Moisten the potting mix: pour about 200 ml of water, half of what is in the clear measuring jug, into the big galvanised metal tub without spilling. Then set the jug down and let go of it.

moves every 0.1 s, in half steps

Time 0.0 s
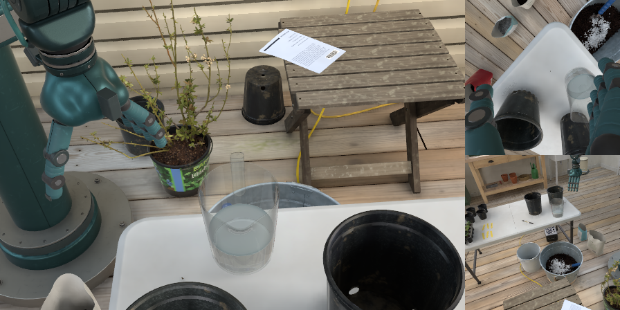C544 R452617374500600500568500574126t500424645i535574647m512574647r488574647l465574647

hold
R500500500501498498500
R500500500501494496500
R501504498503484491500
R501508498508474484500
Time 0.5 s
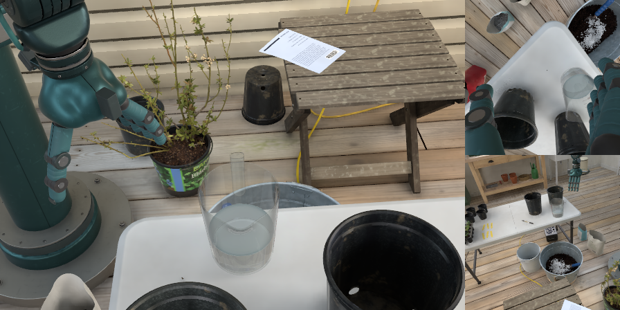C544 R452617374505600502562496579126t500424645i535574647m512574647r488574647l465574647

R499516497510466476500
R499526497510458470500
R499538497508454463500
R499546497508452456500
R503556499506454449500
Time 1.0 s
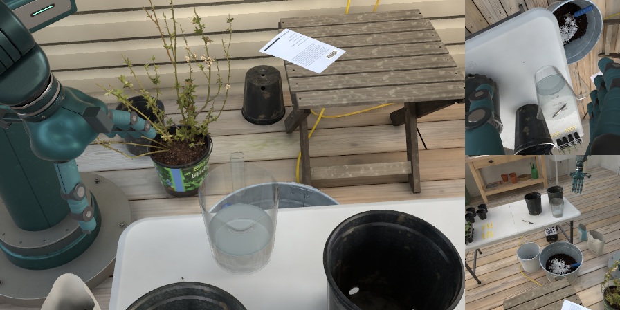C544 R453626373531594517522476594126t500424645i535574647m512574647r488574647l465574647

R508560501501460446500
R513564500496466442500
R518566498493470441500
R521566494489478439500
R528562492485486438500
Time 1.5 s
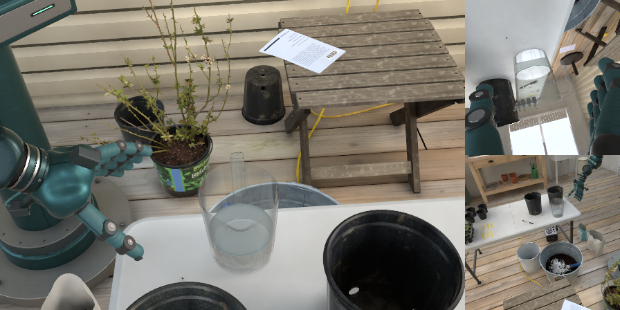C544 R458642373568569525484481597126t500424645i535574647m512574647r488574647l465574647

R528554491483492444500
R527546490482498454500
R520534492484502467500
R515520494491502478500
R509510497494502487500
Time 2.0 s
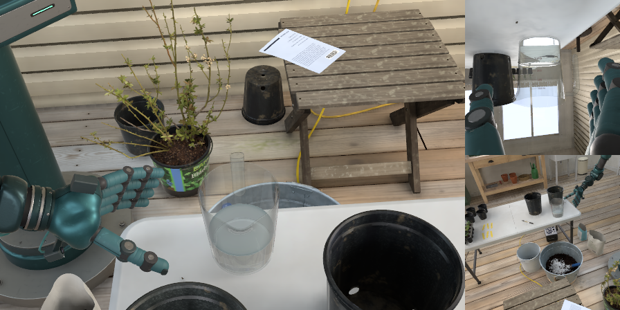C544 R464650371586548519478499598126t500424645i535574647m512574647r488574647l465574647

hold
R500502500
hold
hold
R508502501
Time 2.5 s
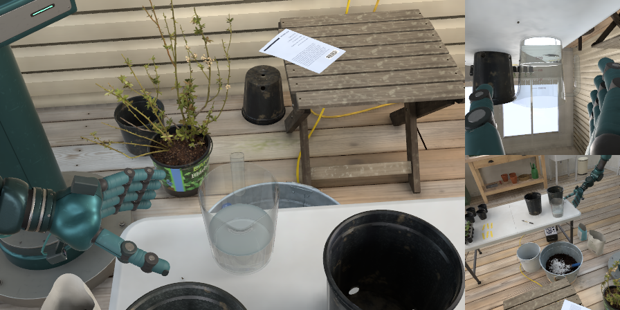C544 R464651371586547518479500598126t500424645i535574647m512574647r488574647l465574647

R518506504
R532516506
R544524506
R560526510
R574520512
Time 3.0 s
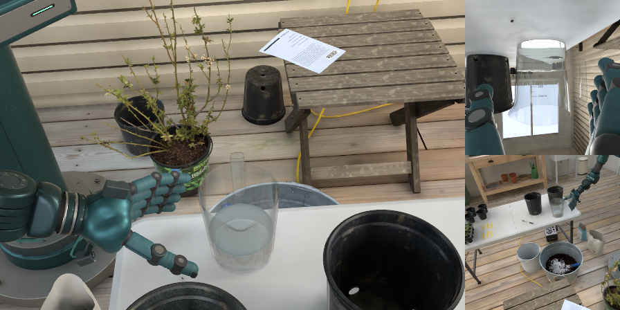C544 R475655373586547519479500598126t500424645i535574647m512574647r488574647l465574647

R579514516500500500500
R575510517
R563506513
R551506511
R537504508
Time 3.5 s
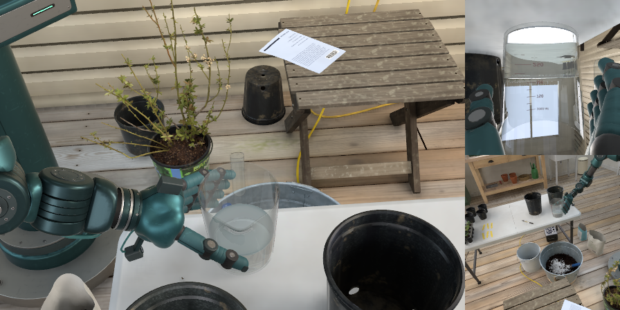C544 R492658376586547519479500598126t500424645i535574647m512574647r488574647l465574647

R523502506
R512500502
hold
hold
Ri500499500m500499500r500499500
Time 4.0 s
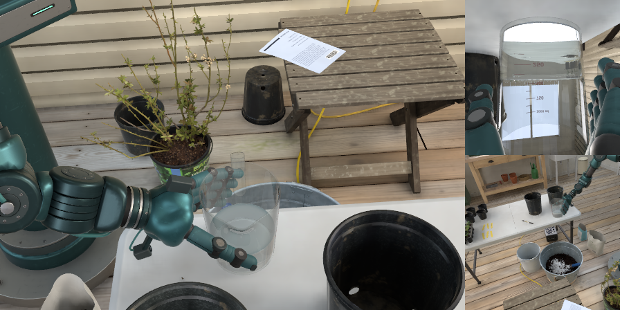C544 R494658377586547519479500598126t500424644i535574647m512574647r488574647l465574647

Ri500495500m500495500r500495500
hold
Ri500496500m500496500r500496500
Ri500496500m500496500r500496500
Ri500496500m500496500r500496500
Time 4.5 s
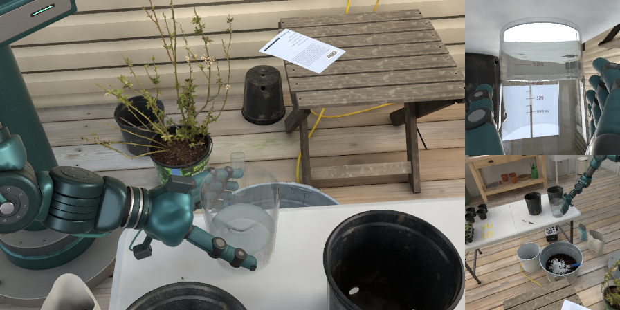C544 R494658377586547519479500598125t500424644i535566647m512566647r488566647l465574647

Ri500496500m500496500r500496500
Ri500496499m500496499r500496499
Ri500496499m500496499r500496499
Ri500496500m500496500r500496500
Ri500495500m500495500r500495500
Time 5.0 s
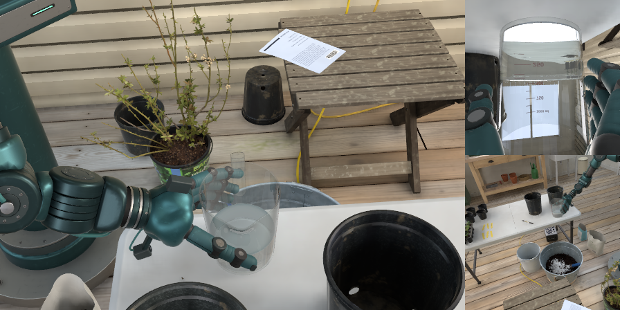C544 R494658377586547519479500598119t500423644i535560647m512560647r488561646l465574647

Ri500494500m500494500r500499500
hold
Ri500495500m500501500
Ri500494500
Ri500499500
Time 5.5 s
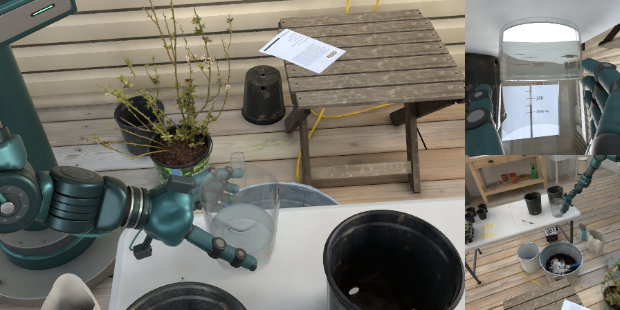C544 R494658377586547519479500598119t500423644i535554646m512559646r488560646l465574647

Rt500511504i500496501m500494501r500495501l500496502
Rt500522507i500492501m500489501r500490501l500491503
Rt500531508i500487501m500486501r500486502l500488504
R500494500i500487501m500486501r500486502
R500486500i500486501m500485501r500485502l500494502
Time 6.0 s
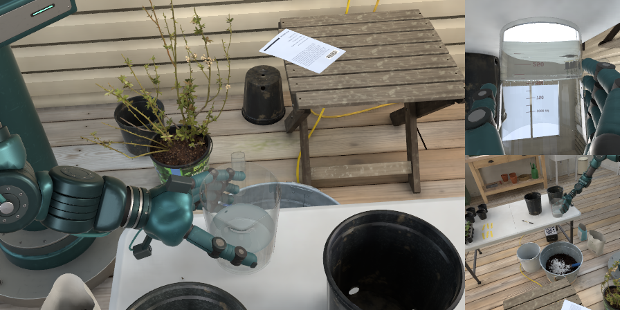C544 R494657377586547519479500598112t500429646i535554647m512558647r488559647l465567649

R502476501t500527506i500486500l500495501
R500470500i500485500m500484501l500496501
R500472500
R499478497
R500488500
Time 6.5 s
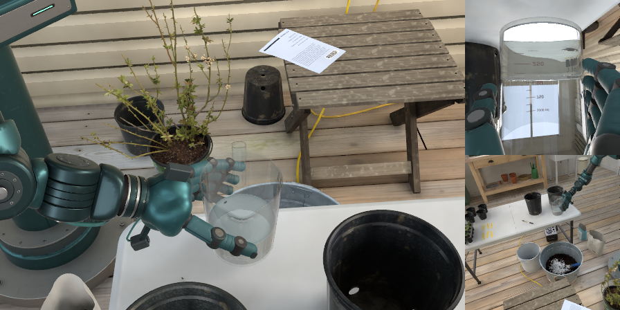C544 R494652377586547518479500598112t500429646i535554647m512558647r488560647l465567649

hold
hold
hold
R503494503t500525506r500484501l500498501
R511490510
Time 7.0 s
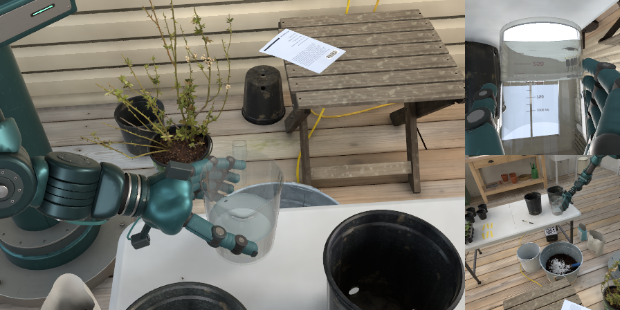C544 R495651377586547519479500598112t500429646i535554647m512558647r488560647l465568649

R525484521
R536482531498502499500
R548480546
R559478558500504500500
R567478571502508501500
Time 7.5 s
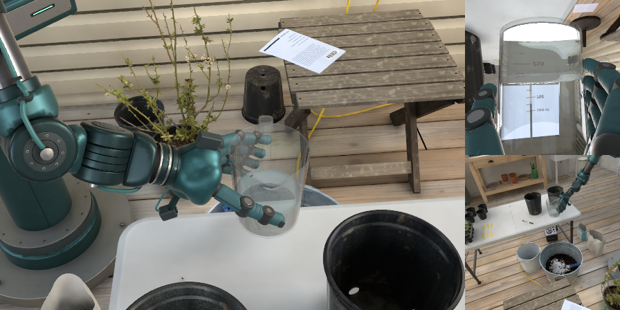C544 R507647388587547516481501598112t500429646i535554647m512558647r488560647l465568649

R571482579502510501500
R569492584502512501500
R566498586504514501500
R559508589506518502500
R556514591508522503500
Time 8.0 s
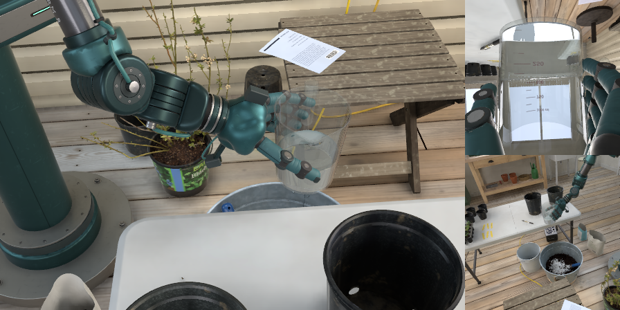C544 R524647410587548506495497600112t500429646i535554646m512558647r488560647l465568649

R550528591510524501500
R545540591511528499500
R535556585512530496500
R527562577515530494500
R518570565518530491500
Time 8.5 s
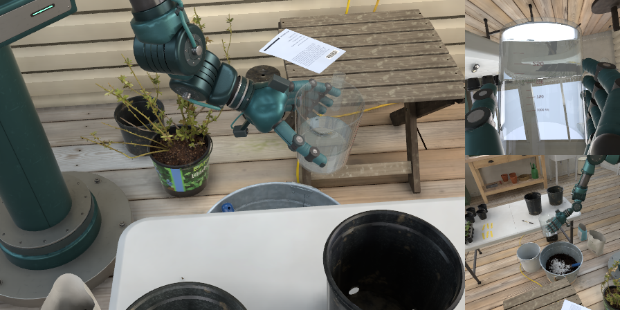C544 R534660432588546490519485597112t500429646i535554646m512558647r488560647l465568649

R516572558516528489500t500524505m500483501r500483501l500498500
R509576547517524487500
R507578542518522485500
R502582539520520484500
R500582538521518482500
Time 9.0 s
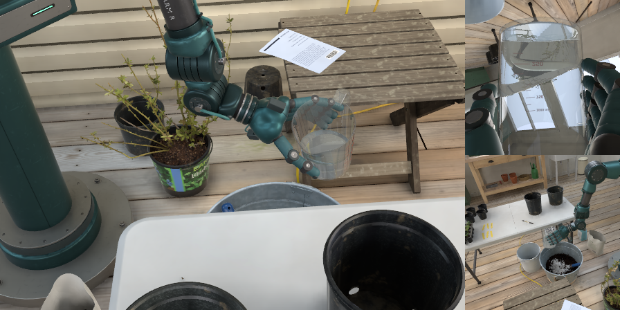C544 R536680443590537479534465587111t500429646i535554646m512558647r488559647l465567648

R495584534521514482500
R494586538523512482500
R492586535523510482500
R492586537523508482500
R489582532522508484500
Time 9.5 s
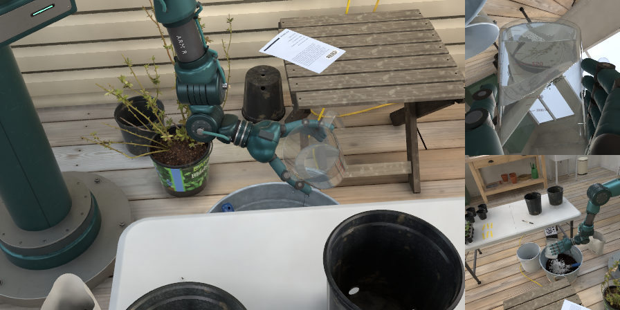C544 R535701453594527478534443575111t500429646i535553646m512557647r488559647l465567648

R487576532522506486500
R489562526518504489500
R491548520513504492500
R496530513509504492500i500485501r500484501l500501500
R497518509506502496500
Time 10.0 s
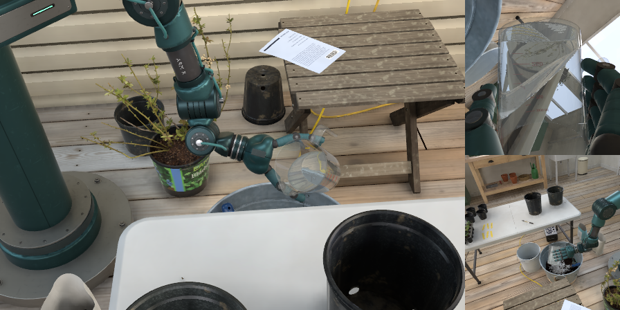C544 R533714460595522479531431565111t500429646i535553647m512557647r488559647l465567648

R499508502
hold
hold
hold
hold
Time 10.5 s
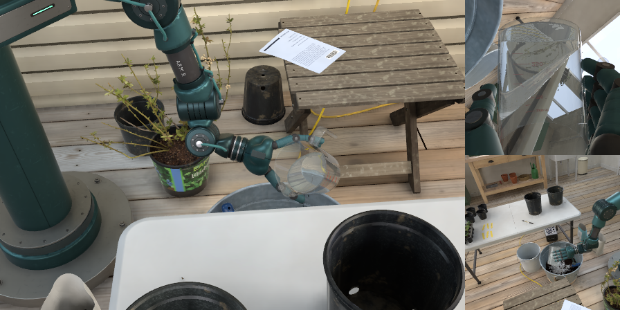C544 R533715460595523478531431565111t500429645i535553647m512557647r488559647l465568648

hold
hold
hold
hold
R500498500503500497500
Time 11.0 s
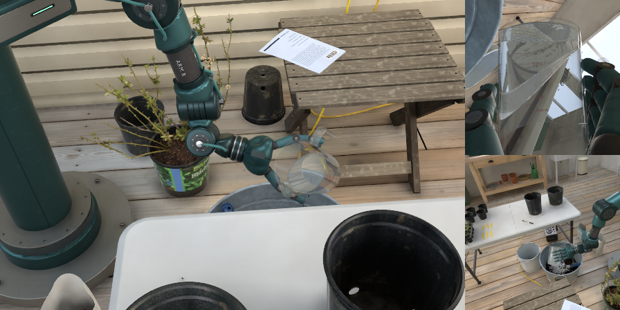C544 R533715460595522478531431565111t500429645i535553647m512557647r488559647l465568648

R500500500508500494500t500523506
R499500497511500491500
R499500497512500489500
R498500499512500489500
R498500499510500489500
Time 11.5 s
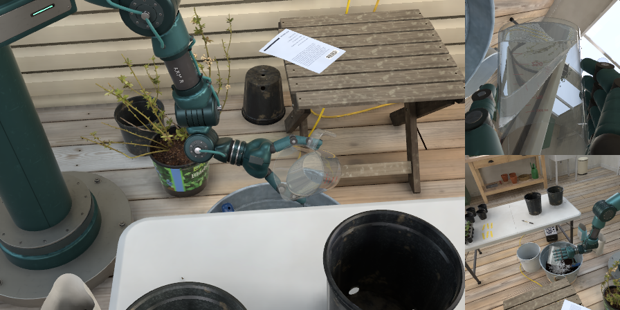C544 R532715460597517480525422557112t500428645i535553647m512557647r488559647l465568648

R499498497510500489500
R499500497511500491500
R499498497511500491500
R498500499509500492500
R498500499507500492500
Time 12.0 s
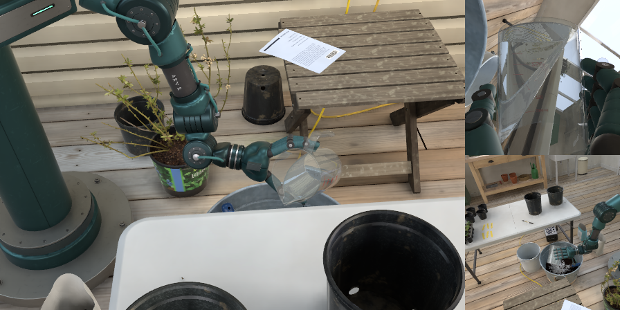C544 R532716459598511481519416550112t500428645i535553647m512557647r488558647l465568648

R499500497507500492500
R497500497509500492500
R499498497508500494500
R499498497506500494500
R499500497506500494500
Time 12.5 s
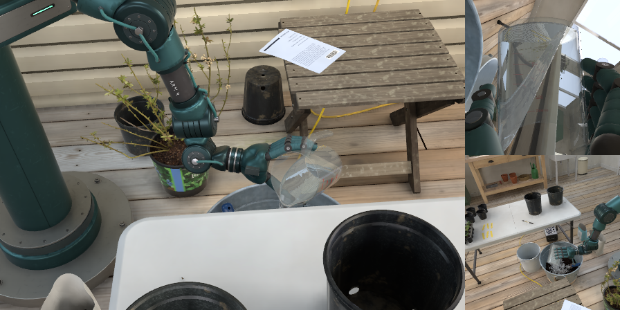C544 R532716459598507482514412544112t500428645i535553647m512557647r488558647l465568648

R497500497506500494500
R499498497506500496500m500484501r500485501l500501500
R499498497506500496500
R499496497504500495500
R499498497503500497500
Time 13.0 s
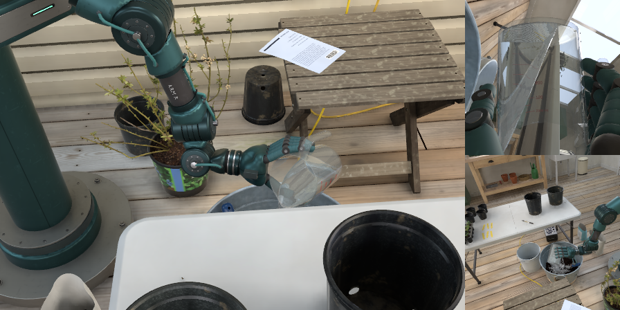C544 R531716458598504482511409540112t500428645i535553647m512557647r488558647l465569648

R501498498503500497500
hold
hold
R500498500
hold
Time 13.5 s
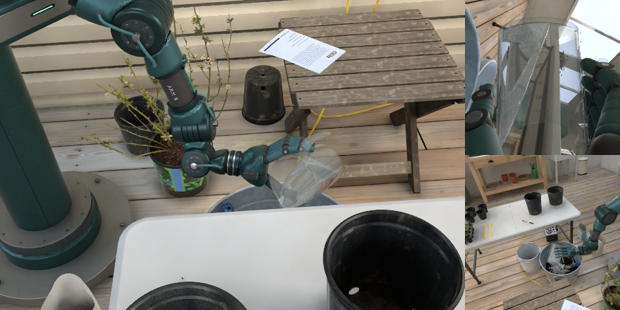C544 R531715458598503482510408539112t500428645i535553647m512557647r488558647l465569648

hold
hold
hold
hold
hold
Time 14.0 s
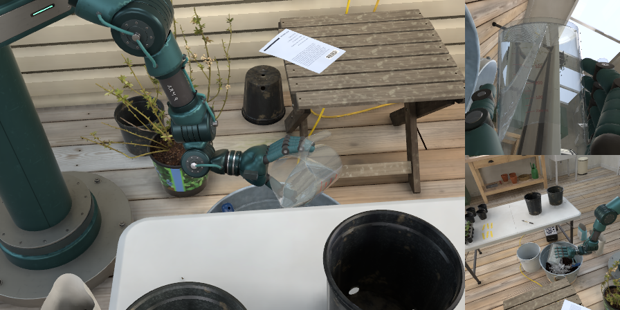C544 R531715458598503482510408539112t500428645i535553647m512557647r488558647l465569648

hold
hold
hold
hold
hold
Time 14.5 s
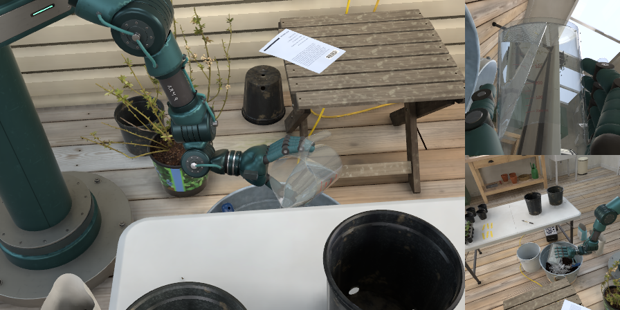C544 R531715458598503482510408539112t500428645i535553647m512557647r488558647l465569648

hold
hold
R500500500497500501500
R502500501497500503500
R503500503494500504500
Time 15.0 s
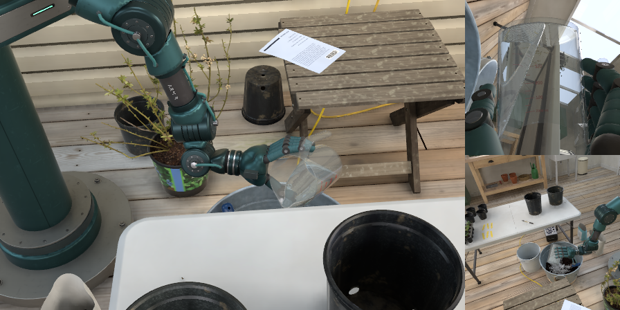C544 R531716458598504482511409540112t500428645i535553647m512557647r488558647l465569648

R503500503491500508500
R503498505485500512500t500522506l500501500
R503496503483500513500
R503496505482500515500
R505496504482500517500
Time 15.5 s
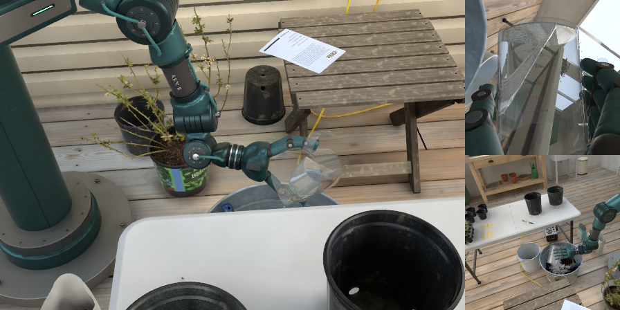C544 R532715459597513481521418553112t500428645i535553647m512557647r488558647l465571648

R505496504480500516500
R504496501480500516500
R501498503482500515500
R500496500485500512500
R500498500
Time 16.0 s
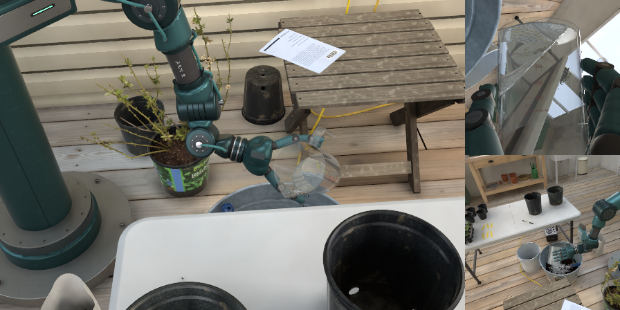C544 R533715460595522478531430565112t500428645i535552647m512557647r488558647l465571648

hold
hold
hold
hold
hold
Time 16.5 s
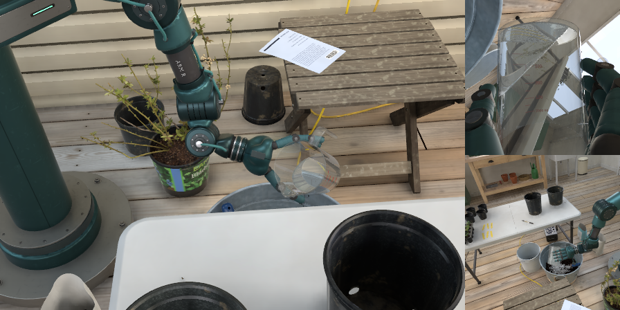C544 R533715460595522478531430565112t500428645i535552647m512557647r488558647l465571648

hold
hold
R499494497497500501500
R498486493494500504500
R497472489491502508500
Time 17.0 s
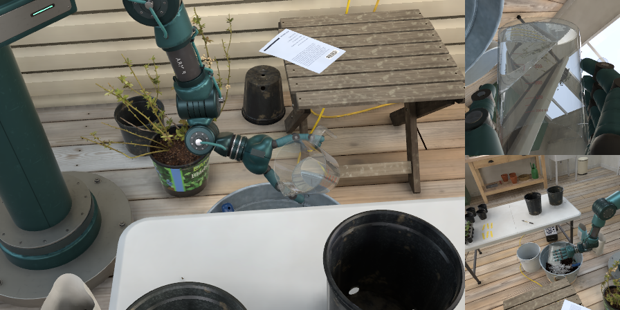C544 R532713459595524478533433567112t500428645i535552647m512557647r488558647l465571648

R496460482487502513500
R494442475482502517500
R492424468477504520500
R489408463473504523500
R486402461473504523500
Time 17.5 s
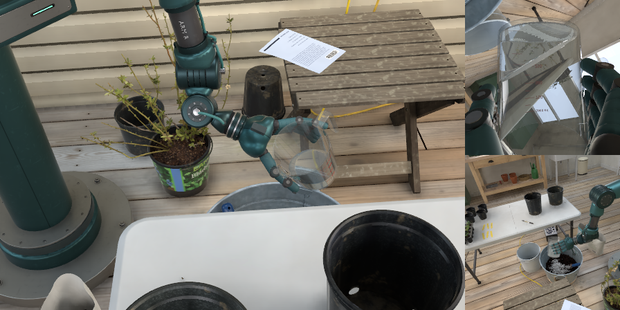C544 R530696451589534470544453577112t500428645i535552647m512557647r488558647l465571648

R482400458476506521500
R480400458477508520500
R479402455478508520500
R476402452479510518500
R474406447482510517500
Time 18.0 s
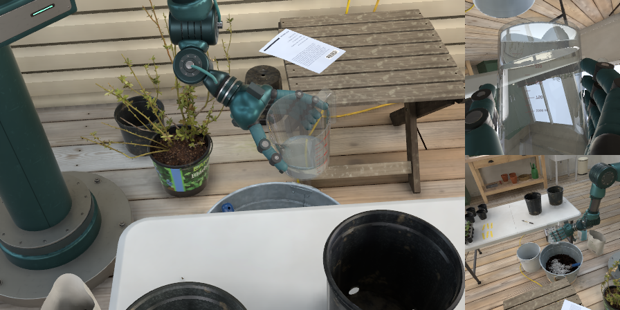C544 R524671440580542457555478580112t500428645i535553647m512557647r488558647l465571648

R470410444484512516500
R468416439485514514500
R466422432485516512500
R464434425489518513500
R462440420492520512500
